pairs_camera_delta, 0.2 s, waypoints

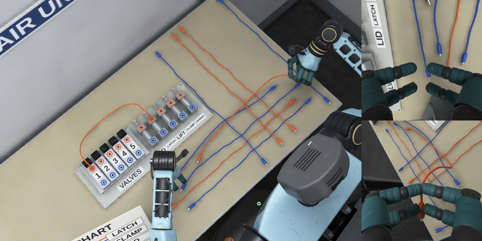R 393 -141 1611, -42 66 63, -9 -72 69, 0, tips 19 -5 107, 19 6 108, -19 9 107, -19 -10 107. L -39 197 1638, 6 32 95, 66 70 -27, 13, tips 19 15 109, 19 -15 109, -19 -15 109, -19 14 109. Base. Camera 1703, -4 -33 -94

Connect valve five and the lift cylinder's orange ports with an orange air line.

R: position x=+19 y=-5 z=+30 rotation rx=+2.0 ry=+1.7 rz=-2.3 thumb thumb_x=+0 thumb_y=+11 thumb_z=-10 index index_x=+0 index_y=-18 index_z=-18 middle middle_x=+0 middle_y=-16 middle_z=-15 ring ring_x=+0 ring_y=+17 ring_z=-15 | L: position x=+0 y=+0 z=+0 grip=+1 thumb thumb_x=+0 thumb_y=+1 thumb_z=+0 index index_x=+0 index_y=+0 index_z=+0 middle middle_x=+0 middle_y=+0 middle_z=-1 ring ring_x=+0 ring_y=+0 ring_z=+0 | base forward=+0 left=+0 turn_left=+0.0
